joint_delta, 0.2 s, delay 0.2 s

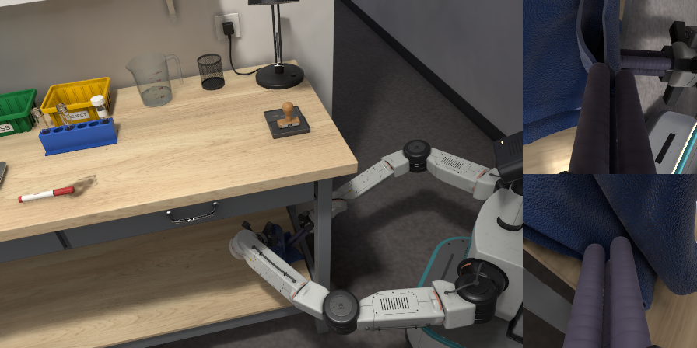R joints 88 21 80 84 63 32 -77, 745 138 267, 47 63 -61, 37 49 79, 8. L joints 82 39 106 53 -24 -98 -149, 772 211 343, 3 -76 -65, -18 -64 75, 8. Torso joints 59. Camera 97 1112 1605, 48 -61 -64, -83 -56 -9

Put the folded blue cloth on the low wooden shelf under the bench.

R503484502478518503484492 L497500511512483453416496 T494
